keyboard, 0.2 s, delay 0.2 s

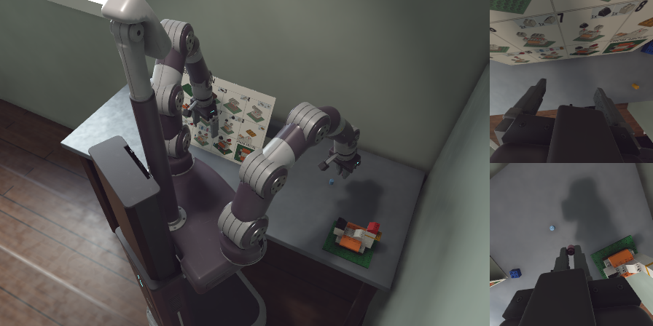R 341 1091 913, 16 98 15, 69 -1 -73, 14. L -146 1081 1128, 0 100 -1, 70 0 -72, 94. Base. Camera 1252, 0 75 66, 100 0 0

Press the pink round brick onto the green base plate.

R> x14 B -13 7 -4.8
